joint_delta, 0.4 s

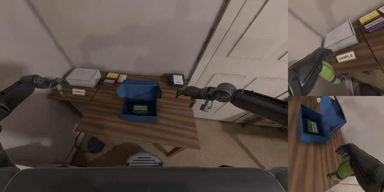R joints 64 75 -81 119 69 -37 2, 438 -251 921, 14 -2 -99, 70 71 9, 83, tips 15 -2 124, 21 96 125, 4 96 125, -13 96 121, -28 97 106. L joints 60 64 -70 55 83 -39 1, 562 573 880, 2 0 -100, -98 -19 -2, 82, tips 15 1 125, 21 -96 125, 4 -96 125, -13 -96 122, -28 -96 106. Torso joints 450. Base. Head 0 52. Camera 91 0 1412, 62 0 -79, 0 -100 0

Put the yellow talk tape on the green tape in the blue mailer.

R500500500500501501499499t500500500i500500500m500500500r500500500 L501499500501499499501501t500500500i500501500m500500500r500500500l500500499 B552506398
